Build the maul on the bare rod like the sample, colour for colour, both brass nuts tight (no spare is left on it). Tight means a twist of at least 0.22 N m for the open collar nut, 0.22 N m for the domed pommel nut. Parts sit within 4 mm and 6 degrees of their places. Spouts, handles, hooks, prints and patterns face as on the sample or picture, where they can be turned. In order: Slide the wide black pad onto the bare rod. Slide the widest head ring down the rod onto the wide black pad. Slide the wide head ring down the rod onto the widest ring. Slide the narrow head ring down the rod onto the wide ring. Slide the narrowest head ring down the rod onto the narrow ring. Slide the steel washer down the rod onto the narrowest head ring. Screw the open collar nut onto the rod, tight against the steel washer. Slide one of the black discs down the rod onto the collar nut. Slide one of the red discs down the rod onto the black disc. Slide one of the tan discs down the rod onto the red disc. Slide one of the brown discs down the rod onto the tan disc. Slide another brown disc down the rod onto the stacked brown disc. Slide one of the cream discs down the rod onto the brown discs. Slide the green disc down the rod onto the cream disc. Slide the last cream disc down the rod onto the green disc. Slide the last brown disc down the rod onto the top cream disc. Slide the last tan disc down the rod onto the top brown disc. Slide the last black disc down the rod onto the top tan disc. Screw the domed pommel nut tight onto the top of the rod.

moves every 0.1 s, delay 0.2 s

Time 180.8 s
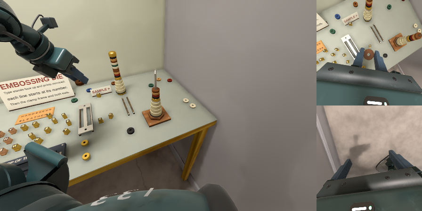C542 R581741181497598480417487445110e576613206 L440554347515586549595502469029e375542277 E521542

L549489511500496500500
L549489511500496500500e533473542
L550490511500496499500e537470537
L550488511500497499500e540471533
L550489511500497500500e543475531
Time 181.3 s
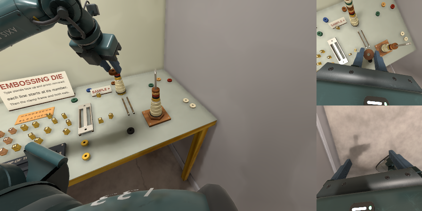C542 R581741181497598480417487445110e576613206 L467548353511586550597502476029e390527304 E521542

Re502500500 L549490510501496500500e545478527
L547491509501496500500
L538495508
L527502506500498499500
L514509504
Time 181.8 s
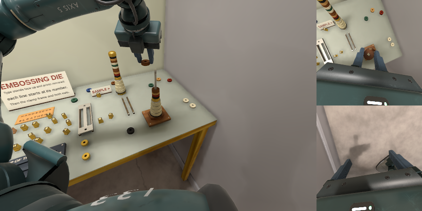C542 R581741181497598480417487445110e577613206 L494543358507586551598502483029e414514320 E521542

L506513502
L501511500
L500507500
L500504500
hold
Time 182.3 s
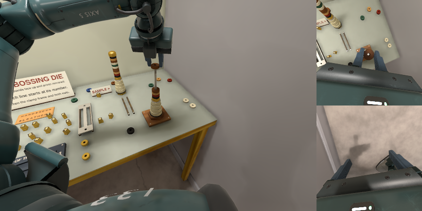C542 R581741181497598480417487445110e577613206 L499548359508586551599501484029e421514323 E521542

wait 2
L500500500
L500502500
L500506500
L500510500
L500511500
